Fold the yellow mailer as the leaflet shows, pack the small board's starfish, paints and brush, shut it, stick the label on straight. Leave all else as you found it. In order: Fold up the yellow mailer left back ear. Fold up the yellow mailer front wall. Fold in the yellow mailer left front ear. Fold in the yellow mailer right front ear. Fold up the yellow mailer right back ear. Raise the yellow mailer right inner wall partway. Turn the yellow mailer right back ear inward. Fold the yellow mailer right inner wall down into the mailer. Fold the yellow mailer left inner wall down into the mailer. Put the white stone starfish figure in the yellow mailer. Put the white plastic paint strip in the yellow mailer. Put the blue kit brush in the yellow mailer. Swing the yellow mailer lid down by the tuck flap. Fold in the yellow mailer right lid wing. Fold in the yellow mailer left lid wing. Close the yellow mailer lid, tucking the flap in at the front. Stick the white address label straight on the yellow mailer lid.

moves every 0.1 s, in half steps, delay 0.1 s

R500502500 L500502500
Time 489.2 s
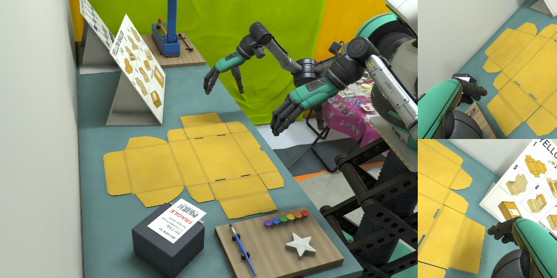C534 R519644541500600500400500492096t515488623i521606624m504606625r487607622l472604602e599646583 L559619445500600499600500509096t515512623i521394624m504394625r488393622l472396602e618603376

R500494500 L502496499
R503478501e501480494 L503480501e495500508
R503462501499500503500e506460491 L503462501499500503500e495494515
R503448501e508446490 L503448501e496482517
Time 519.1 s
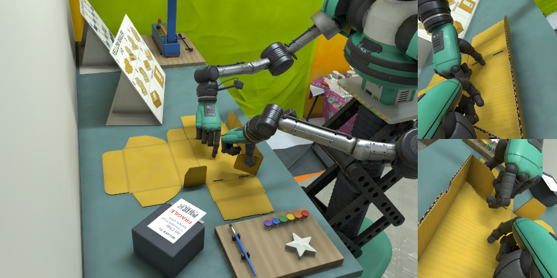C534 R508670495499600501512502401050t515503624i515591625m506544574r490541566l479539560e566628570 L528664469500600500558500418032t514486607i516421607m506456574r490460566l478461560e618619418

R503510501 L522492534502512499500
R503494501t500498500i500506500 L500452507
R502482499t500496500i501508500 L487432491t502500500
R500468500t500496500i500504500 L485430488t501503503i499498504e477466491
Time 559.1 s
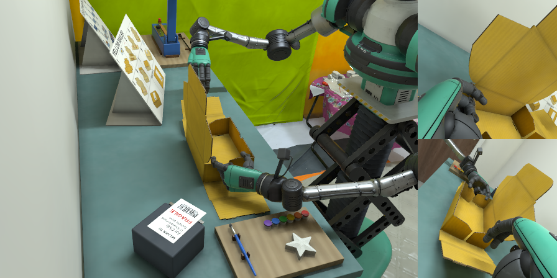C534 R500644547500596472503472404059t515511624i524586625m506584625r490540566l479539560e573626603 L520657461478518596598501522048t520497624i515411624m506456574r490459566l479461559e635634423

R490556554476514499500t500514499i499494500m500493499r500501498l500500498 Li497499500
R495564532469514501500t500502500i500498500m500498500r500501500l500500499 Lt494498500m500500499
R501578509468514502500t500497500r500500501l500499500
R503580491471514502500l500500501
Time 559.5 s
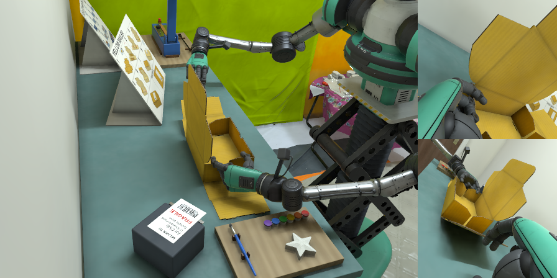C534 R498654559497590456494456410045t515520624i523580625m506580625r490541565l479539559e580630606 L520657461478518596598501522048t520496624i515410624m506456575r490459566l479461559e635634423

R506552472479506501500 Lt495497499
R504512459488498500500 Li498501499
R501480454496490500500
R502462456500486500500 Lt495498500
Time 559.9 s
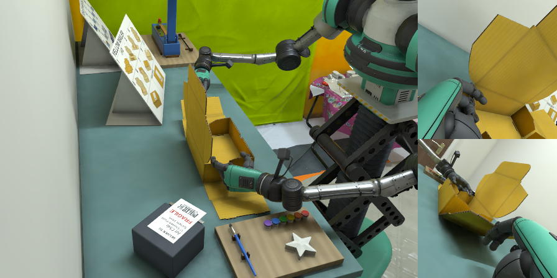C534 R499664554494581442490442419053t515513624i524581625m506581625r490540566l479539560e583635601 L520657461478518596598501522047t520495623i515410624m506456574r490459566l479461559e635634423

R502454458503482501500
R503456457503482501500
R504462455503484501500
R506470451503484501500 Lt495498500m500500501
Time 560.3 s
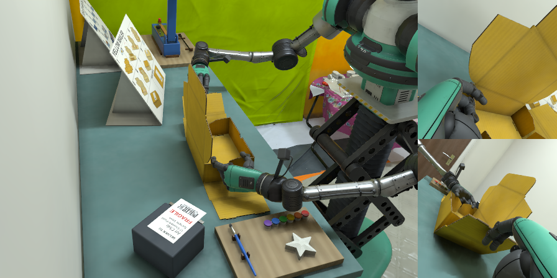C534 R500655545500582442500442418053t515513624i524581625m506581625r490540567l479539560e579633598 L520657461478518596598501522046t520495623i515411624m506456574r490459566l479461559e635634423

R505474449503484501500 Li497499500
R505476445501484502500m501501500
R509480425502482503500 Lt495497500
R515486405503478505500 Li497500500
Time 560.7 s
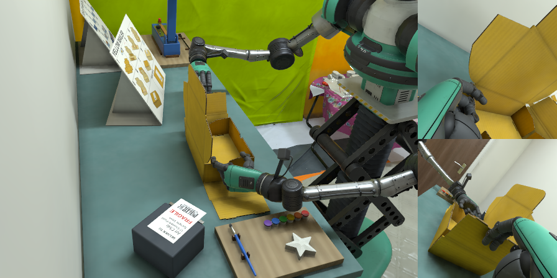C534 R502648534506583444510444418053t515513624i524581625m506581625r490540567l479539560e574631594 L520657461478518596598501522046t520495623i515410624m506456575r490459566l479461559e635634423

R519502404503484512500
R519520419501494521500 Lm499500500
R518538439502500525500 Lt495497501m500500499
R513550454504502528500t500503500i500498500m499497500
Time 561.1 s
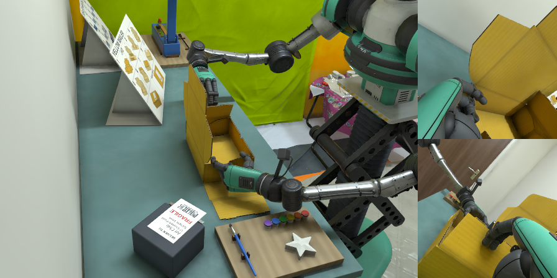C534 R506648516504585447524448418053t515513624i524579625m507581625r490540567l479539560e572632586 L520657461478518596598501522046t520494623i515410624m506456575r490459566l479461559e635634423

R510550467507504526500t500505500i500496500m499495500
R506542480507504522500t500505500
R501528490506502513500t499500500i500496500m500495500 Li497501500
Ri500501500m500495500
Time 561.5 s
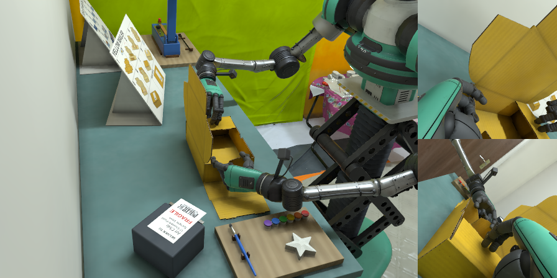C534 R507656509487586451531456416047t515514624i523576625m506577625r490540567l479539560e577637585 L520657461478518596598501522045t520494624i515410624m506456574r490459566l479461559e635634423

Rm500495500 Li498501500
Rt501501500m500495500
R499508498m500495500 Lt495498500
Rt501509499i500497500m500497499r500500499
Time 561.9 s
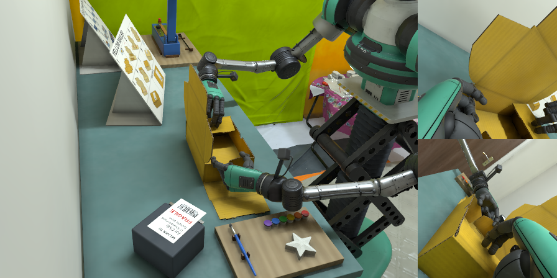C534 R507657508485586452532458415047t514512624i523577625m506572625r490540567l479539560e578637585 L520657461478518596598501522045t520494624i515411624m506456574r490459566l479461559e635634423

R499510498503500501500r500500498l500500499 Lt495499499i498501499
R499516498510504508500m500497499r500500497l500500498
R503524498519508514500t501508500i500497500
R503526498525510517500
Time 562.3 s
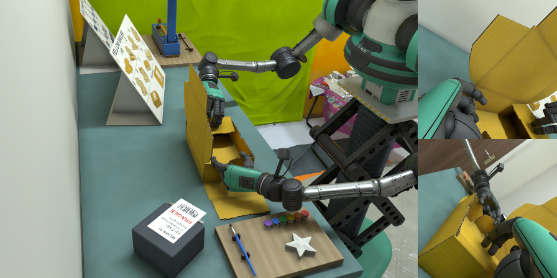C534 R507658508482587454532461414044t514514624i524576625m506571625r490540565l478539559e578637586 L520657461478518596598501522045t520494623i515412624m506456574r490459566l479461559e635634423

R503524501529510515500
R501518502528510513500t502507500i500497500m500496500
R501514502525510510500i500496500l501500499 Lm500500501
R501512502524510508500m500496500 Li498499500
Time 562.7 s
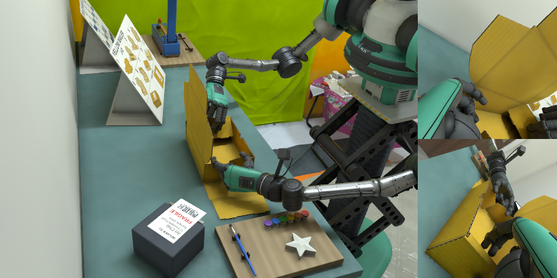C534 R508661509469591473529482406038t514519624i523573625m506569625r490540564l478539558e580638589 L520657461478518596598501522044t521494623i515412624m506456574r490459566l479461559e635634423

R499510503522510505500t502506499i500496499m500495499
R499508503517508504500
R498508504513504501500t501505499i500497499m500495499
R498512504513502501500t500505500i500497500r500501499
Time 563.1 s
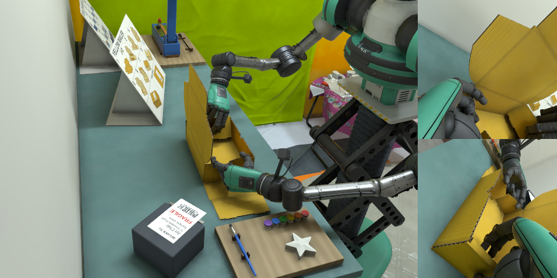C534 R508663510464593489523497403030t515523624i523569624m506566625r490540563l479539557e579637589 L520657461478518596598501522045t521494623i515411624m506457575r490459566l479461559e635634423

R496516505514502503500t500505500i500497500m500495499 Lt496498501
R497512502511502502500t500506499m500495499
R498508501502500499500t500507499i500496500m500494499r500500499 Lm500500499
R498502504485494495500t501507499i500496500m500493499l500501499 Lt495498500
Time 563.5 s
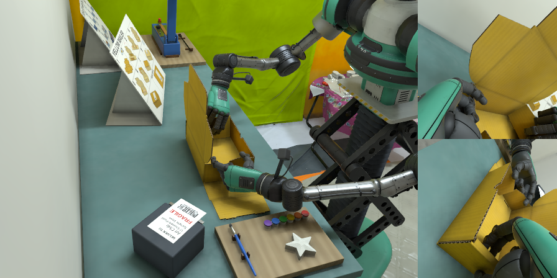C534 R508664511462592498521506403022t515527624i523566624m506563624r490541563l479539557e578636589 L520657461478518596598501522045t521494624i515411624m506456575r490459566l479461559e635634423

R498500508473488491500t501509498i499496499m500493498
R497498509467486490500t501511497i499495499m500492497
R497498509466486491500t501512497i499494499m500491497r500500499 Lt495499500i497499500
R495498508467488493500t501512497m500491496l500500499
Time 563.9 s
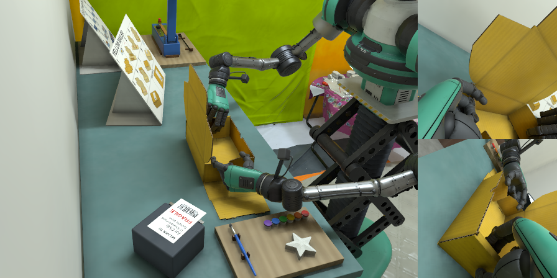C534 R508664512467592481528490405016t515530623i523563624m506560625r490541562l479540556e580637591 L520657461478518596598501522045t521494624i515411624m506456574r490459566l479461559e635634423

R495500508467488493500t501512497i500495499m500490496
R495500508466486491500t501513497i500494499m499490496r500501499
R495500508466486491500t501514496i500494498m499489495r500501498l500500499
R495500508466486491500t502515496i499493498m499488495
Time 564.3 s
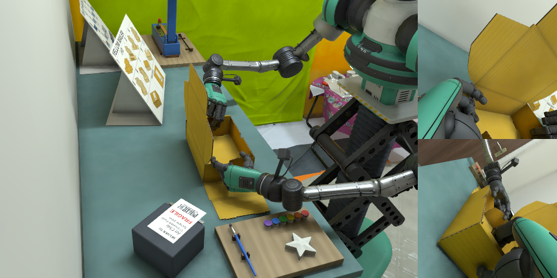C534 R508663513475586456536465413009t515534623i523559624m506558625r490541561l478540555e581638590 L520657461478518596598501522046t521494624i515410624m506456574r490459566l479461559e635634423

R496502505473490491500t502515495i499494498m500488495l500501499
R498502501496498498500t502516495i499492498m499487494r499501499l500501499 Li498501499
R501502497520508506500t502519493i499491497r499501499
R503502493531512508500t503520493m499488493
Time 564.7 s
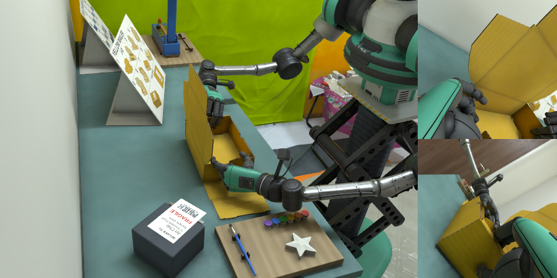C534 R507663513482579442539452422007t514534623i523558624m506555625r490542559l478541554e581638588 L519657461478518596598501522045t521494624i515411624m506457574r490459566l479461559e636634423

R502504492534514509500t503523491i498491497m500485492r500500499l501500499 Lt496499499
R500506493534514509500t503524491r500500498 Li497499500
R500506493531514508500t503525490i498491497m498484492l500500498 Lm500500501
R500504496519508504500t503527489i499491497 Lt495500500
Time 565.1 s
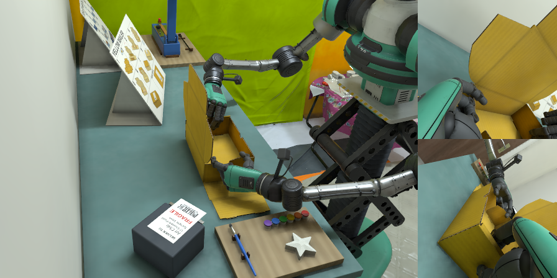C534 R507663513472589465533475409005t515535623i522554623m507554625r490542558l479541553e581638591 L520657461478518596598501522045t521494623i515411624m506457574r490459566l479461559e635634423

hold
R500506500500500500500t502528488m496485492r500501499
hold
hold
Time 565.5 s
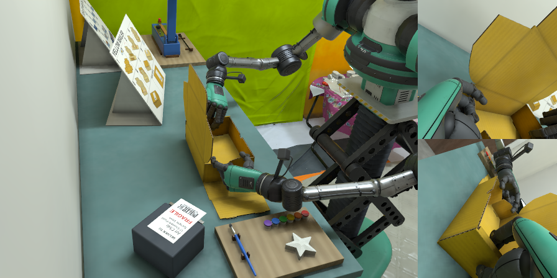C534 R507663513469591474530484406004t515534624i523553624m508553625r490542557l478541551e580637592 L520657461478518596598501522045t521494623i515411624m506457575r490459566l479461559e635634423

R497504499t504529487i498491496m500484491l500501500
Rt505530486m501485492
R497508502t504527489i499492497m501487494
R496514505t503524491i499494498m501489495 Lm499500499
R495520508t503519493i500495498m500490495 Lt495499500
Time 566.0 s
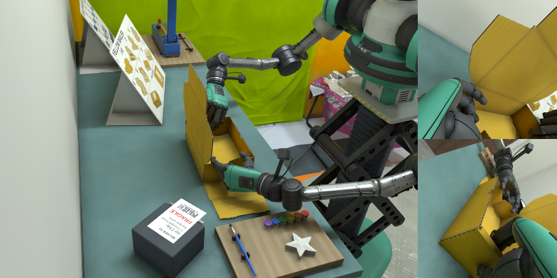C534 R508664513468591474530483406004t514535624i523554624m505554625r490543556l478542551e581637592 L520657461478518596598501522045t521494623i515411624m506457575r490459566l479461559e635634423

R495526508t502516495i499496499m500491496 Lt495499501
R495530508t502513496
R495532508t502510497i499495498m499491496
R496534505t503507498
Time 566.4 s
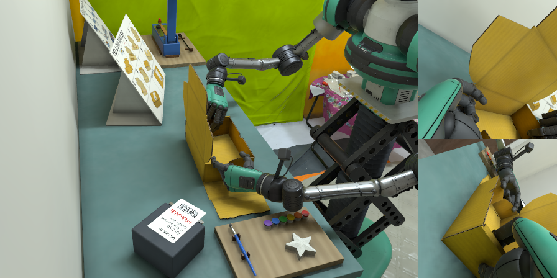C534 R507665514468591473530483406004t513538623i523557625m507557627r490543556l478542551e581637592 L520657461478518596598501522045t521493624i515410624m505456574r490459566l479461559e635634423

R496534505t503509498i499495498 Lt495500500m501500500
R496534505t503508497
R496536505 Lt496501499i498501499
Rt503508498m500491496 Lt496502499
Lm500500501
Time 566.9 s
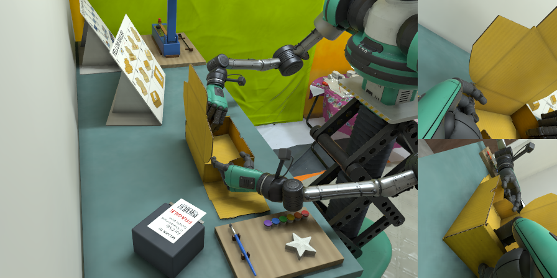C534 R507665514467590472530482406004t513537623i523557625m506557626r490544556l478542551e581637592 L520657461478518596598501522044t520493624i515410624m506456574r490459566l479461559e635634423

hold
Lt495502500
R496532505 Li498501500
R498518501 Lt495503500
R499504498t502505498i500497499m500494497
R499502498t501502500i500499500m500498500
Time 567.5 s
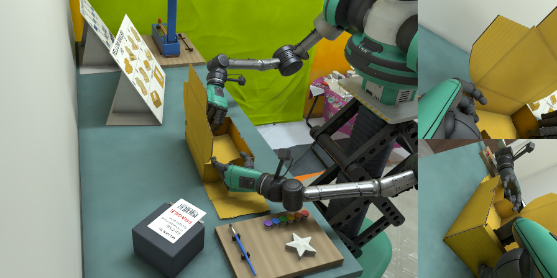C534 R507665514468591473530483406005t513537623i523557625m506557626r490543556l478542551e581637592 L520657461478518596598501522045t521494624i515411624m506457575r490459566l479461559e635634423

Rt500499500i500501500m500501500 Li498499500
Ri500502500m500502500
Rt500499500i500502500m500502500
Rt500498500i500502500m500502500 Lm500500499
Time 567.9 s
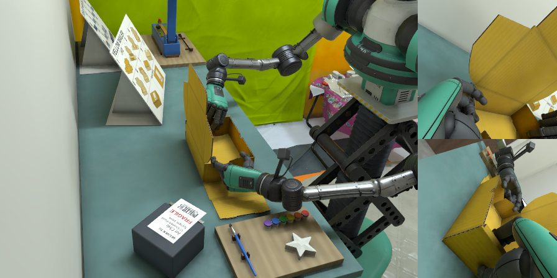C534 R507665514468591474530484406009t513535624i523559625m507559627r490543556l478542551e581637592 L520657461478518596598501522046t521495623i515411624m506456575r490459566l479461559e635634423

Rt501493500i500506500m499507499r500499502l500499501 Lt495500500
Rt501488500i500511500m499512498l501498503 Li498499500
Rt501491500i500511499m499512497r500498506l501498505 Li497498500
Ri500508499m500506498r500499503l501499503
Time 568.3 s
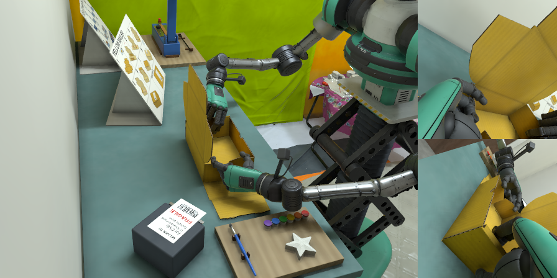C534 R507665513468591474530483406027t514527624i523569626m506568626r490542558l478541553e581637592 L520657461478518596598501522046t521495624i515411624m506456574r490459566l479461559e635634423

Ri500504499m501500500r500497504l501498503 Lt494500500
Rt501500501i500501500m501497501r500498505l501499503
Ri500499500
Ri500496500m500497500r500500505 Lt496500500
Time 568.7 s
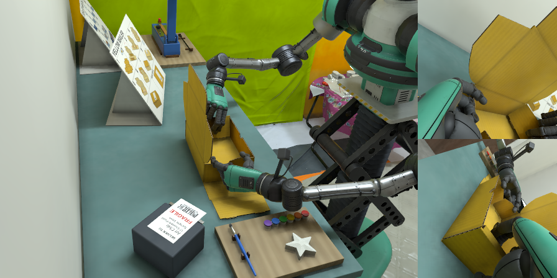C534 R507665513468591474530483406034t515524624i523575625m507572625r490539563l479539558e581637592 L520657461478518596598501522046t520494624i515410624m506456574r490459566l479461559e635634423

Ri500495501m500497500r500501504l500500501
Rm500497500r500501504l500500501 Li497500500
R497506499502500496500i500496501m500497500r500502504 Lt496500500
R495500496510500486500i500497500 Li498501499
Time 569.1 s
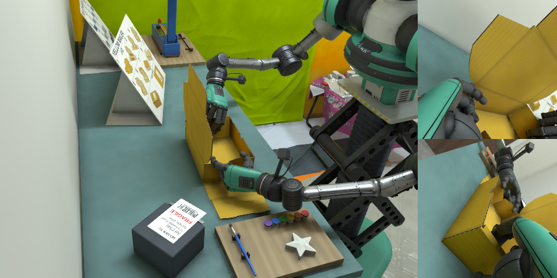C534 R508665514468591474530483406031t515524625i524571626m507570626r490539566l479539559e581637592 L520657461478518596598501522046t521494624i515410625m506456574r490459566l479461559e635634423

R492494495520502475500i500497499 Lm499500501
R491490494523502469500
R491488494523502469500m499499499 Lt497500500
R492486495521502470500i500498500r500500499
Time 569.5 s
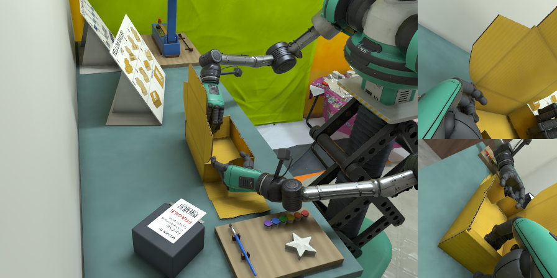C534 R507663513485598486527490404030t515524625i524570625m507569626r490541569l479539559e574633588 L520657461478518596598501522045t521494624i515412624m505456575r490459566l479461559e635634423

R493480497520502473500r500500498
R489464498515502483500 Lt495500500
R486450500508500495500 Li497499500m501500500
R483458518506500501500r500499499 Lm501500499
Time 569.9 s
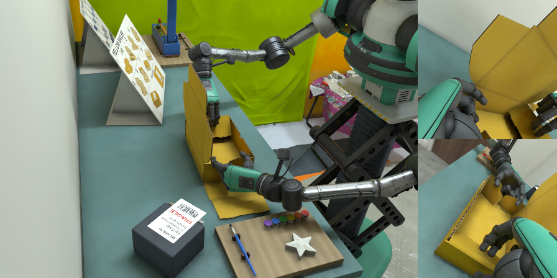C534 R506656513501600498524498403029t515524625i524568626m506569625r490541567l479539559e565626581 L520657461478518596598501522045t521494624i515412624m505456575r490459566l479461559e635634423

R483476530i500501500m501499500 Li497499500
R489492524m501501500 Lt495500500
hold
Li497499499
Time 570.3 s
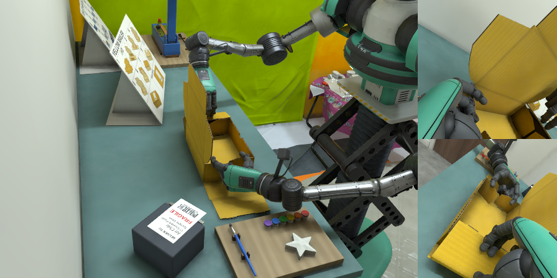C534 R504651518500600499524500403029t515524625i524569625m507568625r490540567l479539559e563623582 L519657461478518596598501522045t521494624i515411624m506456574r490459566l479461559e635634423

hold
hold
Lt495500500
R498492501497500499500t500495500i500506500m500505501
R497470507491500497500t500490500i500513500m500511501
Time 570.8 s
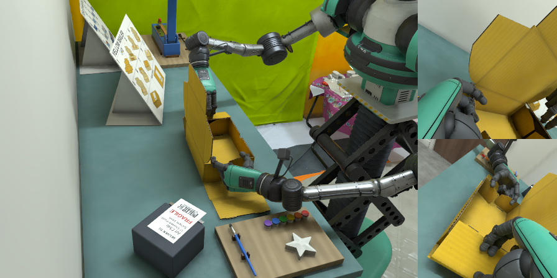C534 R504651517500600500524500403030t515524625i524569625m507569625r490540567l479539559e563623582 L520657461478518596598501522045t521494624i515411624m506456574r490459566l479461559e635634423

R498462511482500495500t500485500i500516500m500515500
R496478512472500494500t500483500i500517500m500517500
R496494512466502491500t500482500i500516500m500518500 Lm500500501
R497502514465502489500t500481499i500517500m500518500
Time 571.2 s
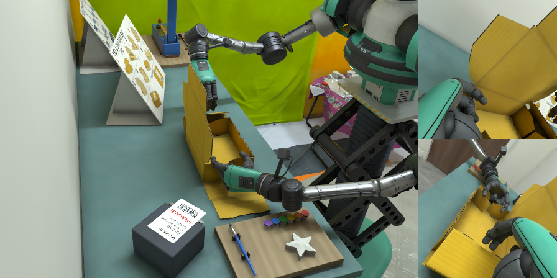C534 R504644519502599487524487404060t515510625i524585626m507584626r490540567l479539559e563623585 L520657461478518596598501522045t521494624i515411624m506456574r490459566l479461559e635634423

R497502514466500491500t500483498i500514499m500516500
R497502514466500491500i500509498m500510499
R498504511466500491500 Lt495501500
R498504511467500490500
